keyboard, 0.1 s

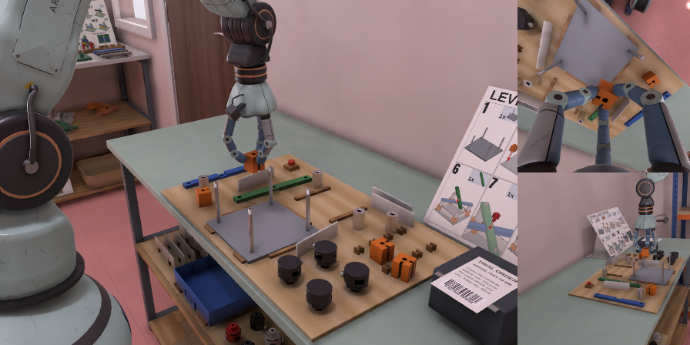R -20 361 855, 1 100 0, -63 0 78, 28, tips 0 -19 146, 21 11 146, -21 11 146. Base. Camera 517, -1 42 91, 100 3 0

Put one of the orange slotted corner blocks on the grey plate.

> a21 r2 s7 e1 x15
